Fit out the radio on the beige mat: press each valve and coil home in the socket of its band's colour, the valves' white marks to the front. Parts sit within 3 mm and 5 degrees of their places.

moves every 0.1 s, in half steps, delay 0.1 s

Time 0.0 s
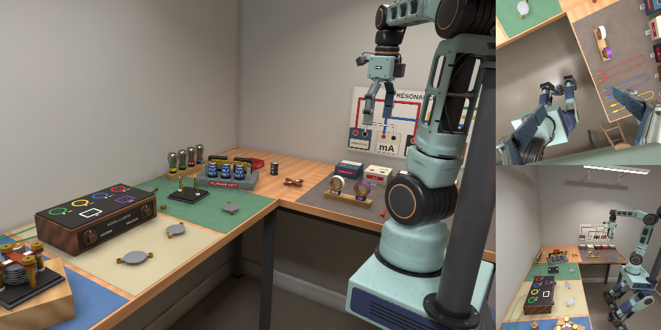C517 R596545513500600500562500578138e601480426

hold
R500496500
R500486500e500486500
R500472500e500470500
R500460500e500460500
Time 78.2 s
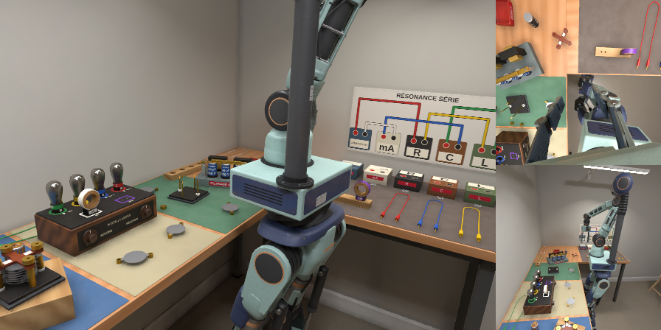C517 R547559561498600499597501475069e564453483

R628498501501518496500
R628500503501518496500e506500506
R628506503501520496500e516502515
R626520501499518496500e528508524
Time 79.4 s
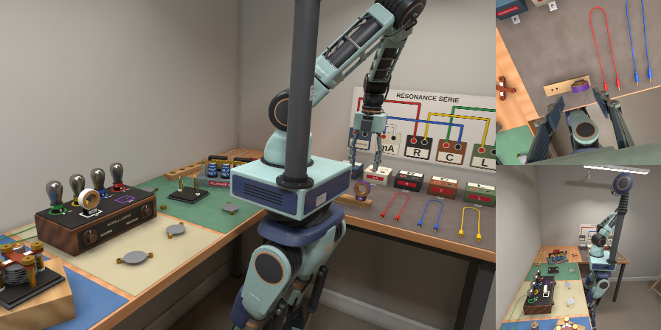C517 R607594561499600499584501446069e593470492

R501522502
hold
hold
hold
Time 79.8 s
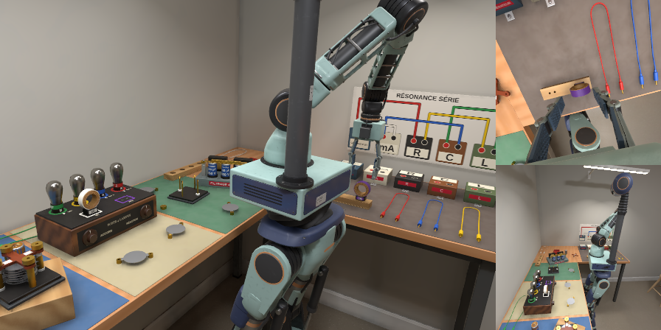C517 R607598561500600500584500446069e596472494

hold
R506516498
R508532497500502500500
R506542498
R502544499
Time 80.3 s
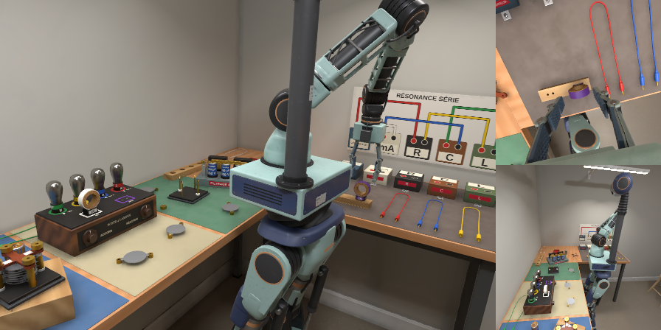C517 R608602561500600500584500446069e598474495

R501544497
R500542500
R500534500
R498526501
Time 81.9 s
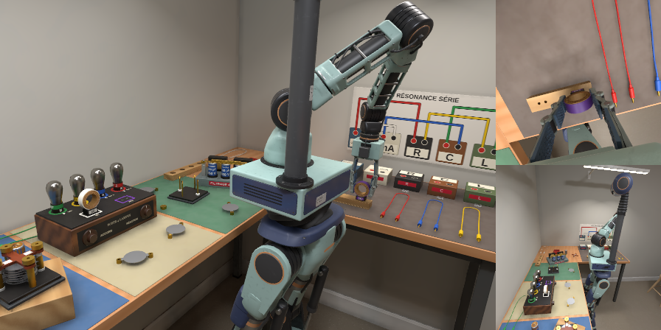C517 R609615560500600500584500446053e604481500

R500472500
R500466500
R500468500
R501474502
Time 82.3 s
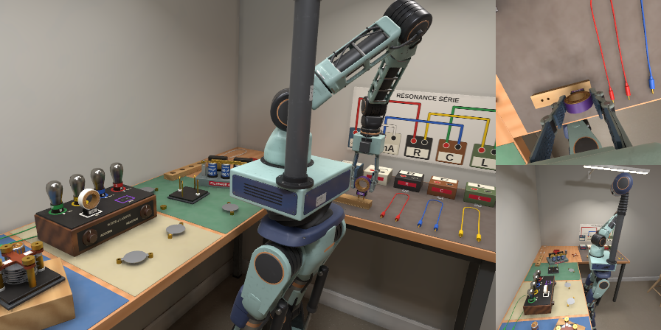C517 R609609560500600500584500446053e601478498

hold
R500496500
hold
hold
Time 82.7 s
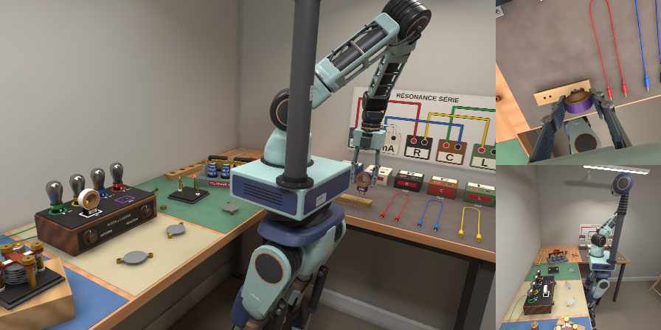C517 R609606560500600500584500446053e600476496

R500472500
R494442502
R476418504500496500500
R455406510500490500500
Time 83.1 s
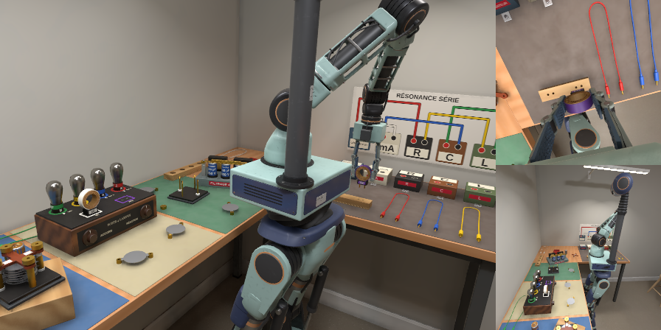C517 R608598561500600500584500446053e597473494

R427412516500486500500
R403430520500484500500
R389452523498480501500
R379470524499478503500
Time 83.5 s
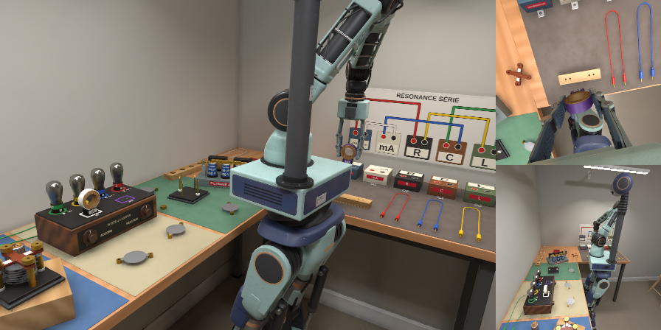C517 R593582564501600501589499454053e583461491

R376486528499478503500
R374494528501478502500
R372498529501476502500e481492543
R372500527501476504500e486496550
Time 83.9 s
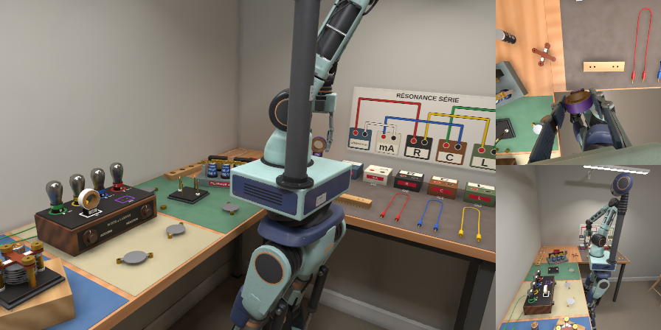C517 R567577569502600500595498469053e573456498

R375502526499478504500e482496557
R372502527499478503500e475496566
R370500523501476502500e473500567
R371500519501476502500
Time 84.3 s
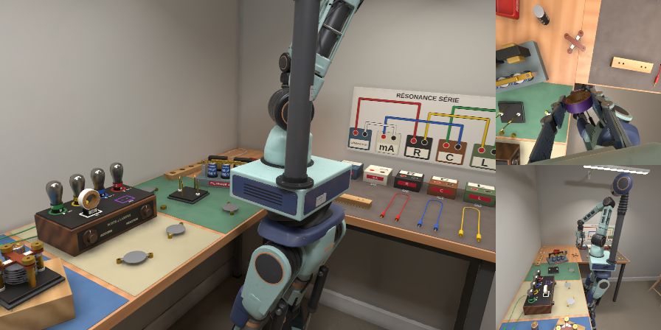C517 R536577575501600499599499488053e568454511

R372500512501476502500
R370502506501474502500
R372500497501472502500
R371500491501472502500
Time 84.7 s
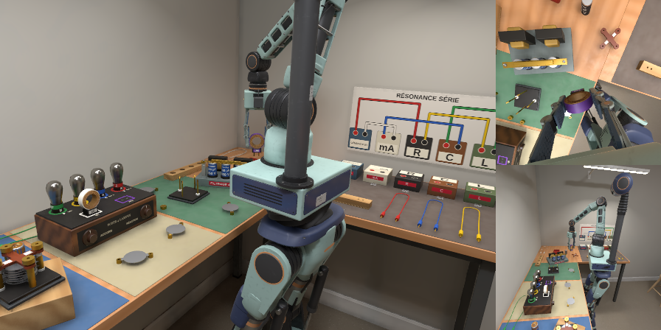C517 R512577577502600500600498504053e559455526

R375500483499472503500
R372502474499472504500
R378502463501472502500
R381500453501470502500
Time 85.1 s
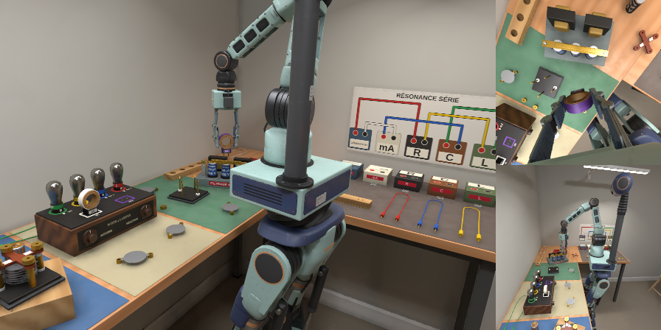C517 R481578571501600500596499528053e548458540

R384500444501470502500
R390500436501470502500
R399500426501470502500
R401500414499470503500
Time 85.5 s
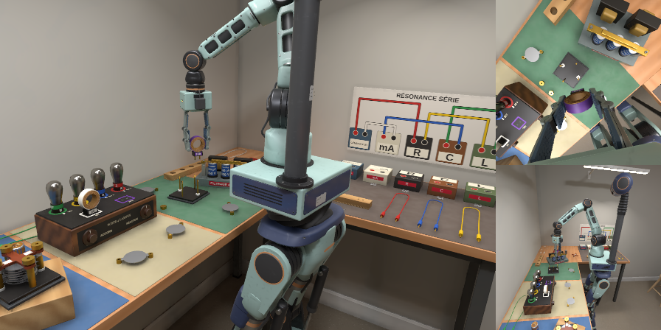C517 R456578558501600501587499549053e532461548

R409500412499470503500
R414500408498470501500
R416502407498472501500
R412504404499472503500
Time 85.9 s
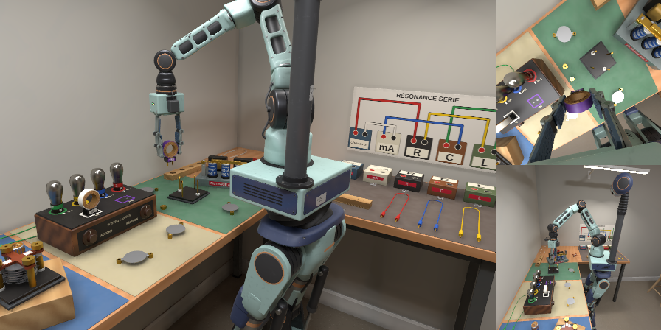C517 R436578538501600500574499567053e515465551

R416510407499472503500
R418516408501472502500
R431526425501478502500
R447532441499482503500e432552505
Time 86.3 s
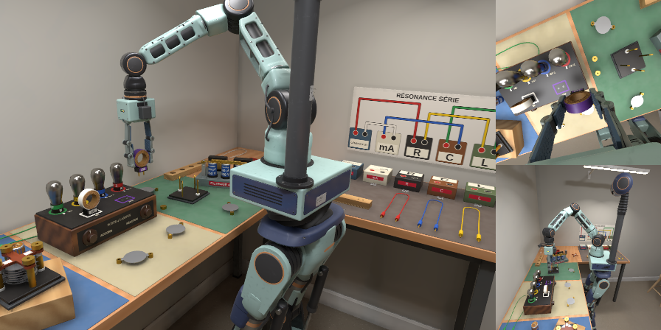C517 R419581518501600501559499581053e495473549

R460536453499484503500e443588542
R472540470e456600554
R484538485498496501500e471584542
R494524494e487546524
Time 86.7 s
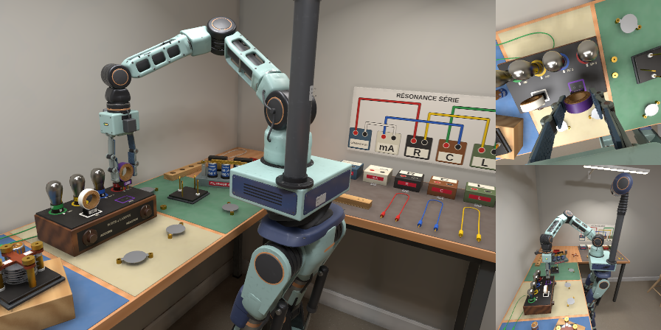C517 R411589509500600500551499586053e481489555

Re497516510
R500500500501500502500
hold
hold
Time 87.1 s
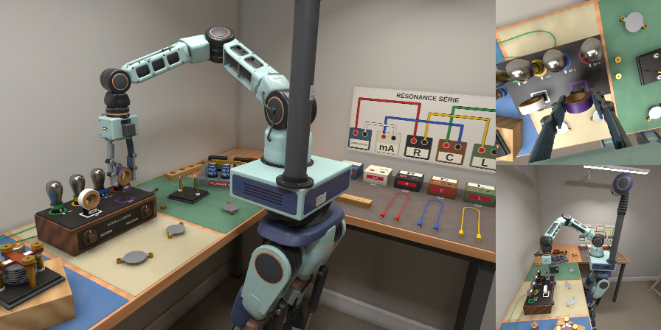C517 R410591509500600500551500586053e479495558

R501508504
R500518506499502498500e494518506
R499520504e493524509
R499518503e494520506
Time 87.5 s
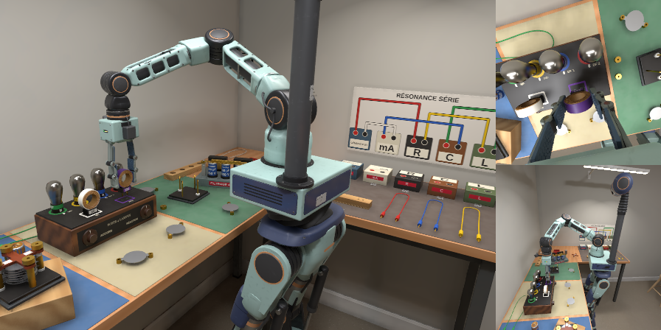C517 R411593510501600500552500586053e479497559

R500516500e496518506
R500516500e496518506
R500514500e496516506
R502514499e495514504
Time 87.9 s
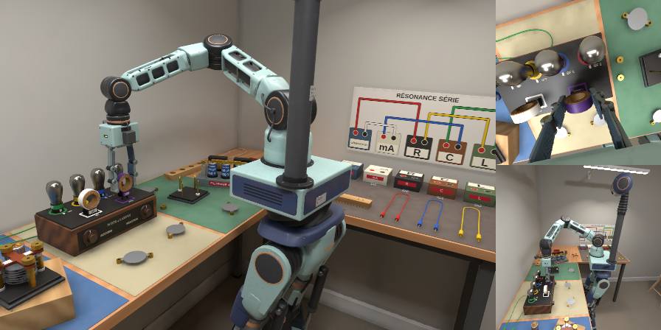C517 R410597510500600500552500586053e478501560

R502510499
hold
hold
R502510499
R502518499e495518504
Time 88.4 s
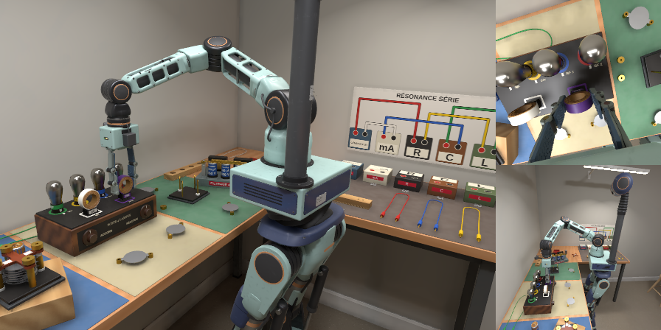C517 R410598510500600500552500586053e478502561

R502522499e494524506
R502526499e494524506
R502524499e493522505
R502530499e495520504
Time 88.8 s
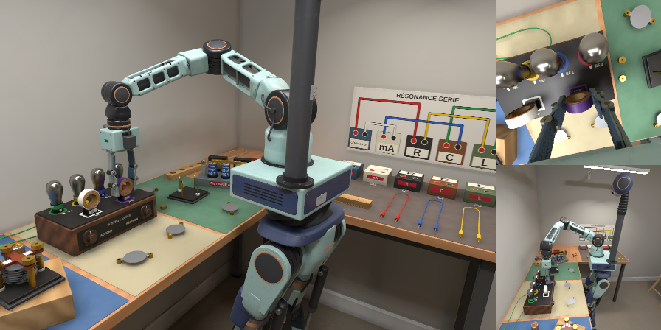C517 R410600510500600500552500586053e477505562

Re494518502
hold
R502520499
R502512499
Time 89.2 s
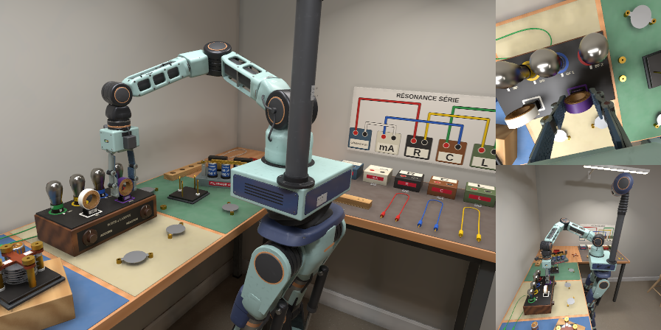C517 R410600510500600500552500586053e477506562

R502502499
R502496499
hold
R502494499
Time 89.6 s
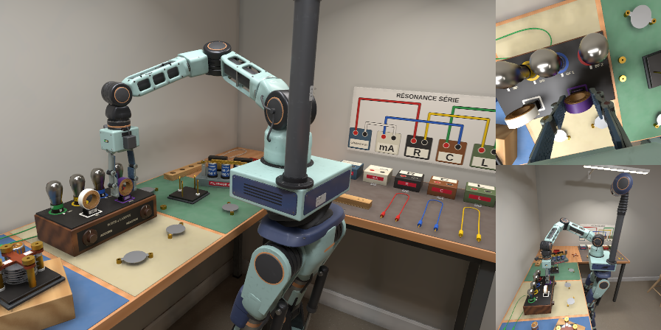C517 R410600510500600500552500586053e477506563

hold
hold
R502500499500500500500
hold
hold
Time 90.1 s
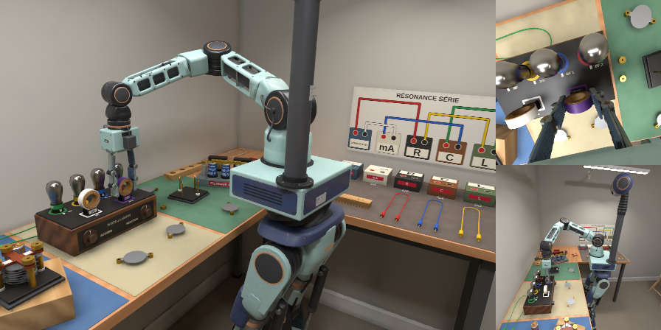C517 R410600510499600500552500586053e477506563

hold
R500500500500500500500
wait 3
R500500500500500500515
hold
hold
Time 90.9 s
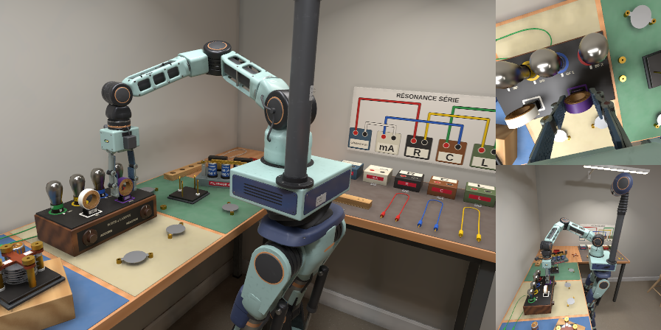C517 R410600510499600500552500586053e478506562

hold
R500494500
R500472500499498498500
R502448499
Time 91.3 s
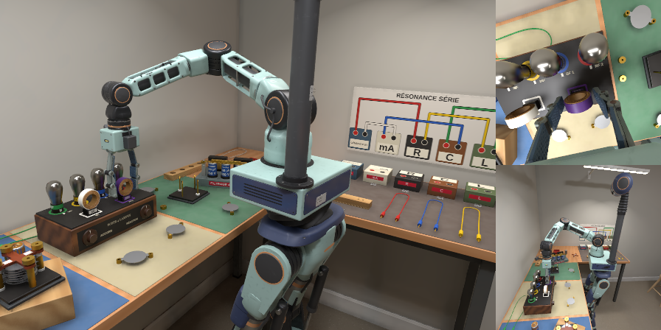C517 R410599510499600500552500586069e478505562

R500426500501500497500
R500414500
R503410497e518462491
R512412493e521464494
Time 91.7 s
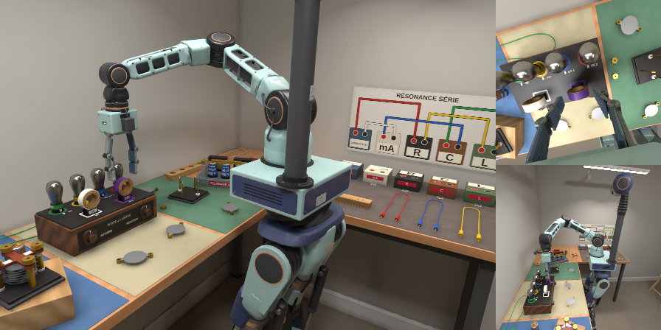C517 R410584510501600501551499586069e480498561

R531424480e528462496
R552440468
R566464459
R566482459
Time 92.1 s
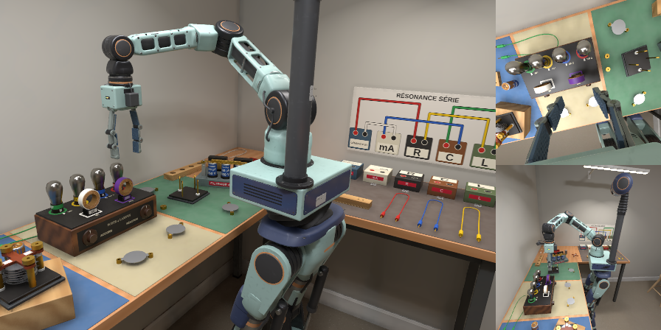C517 R417568506500600501551499586069e486489560

R556494467e523484505
R539500478
R519502489
hold
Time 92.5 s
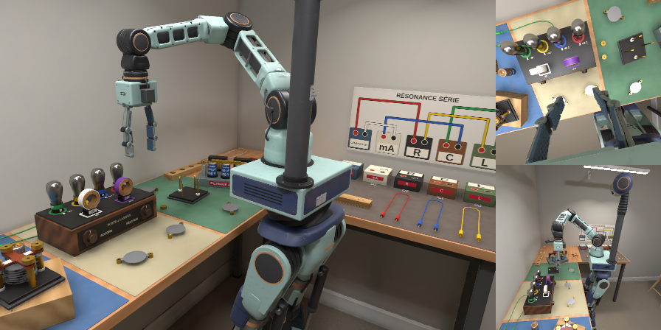C517 R428565499500600501551499586069e492484560

hold
hold
hold
hold
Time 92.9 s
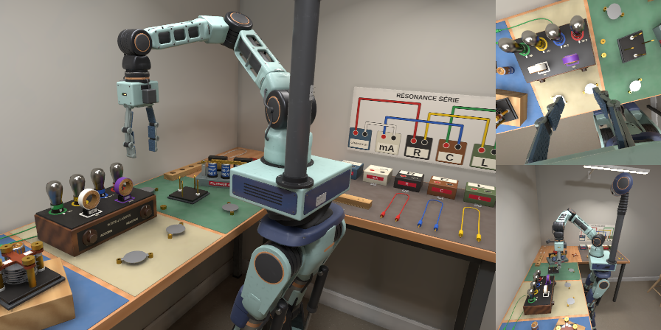C517 R430565499501600501551499586069e492484560

hold
hold
hold
hold
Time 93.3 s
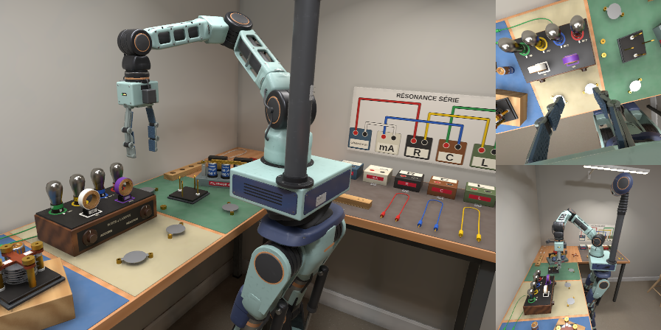C517 R430565499501600501551499586069e492484560

hold
hold
hold
hold
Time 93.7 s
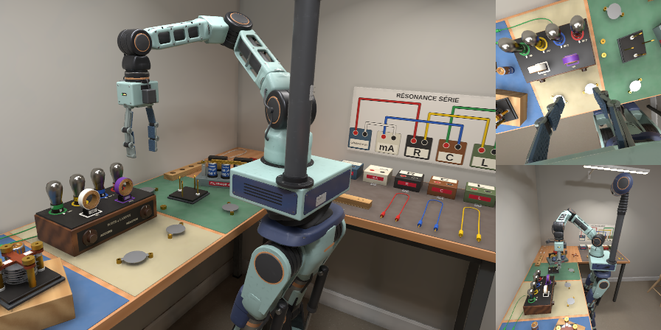C517 R430565499501600501551499586069e492484560

done
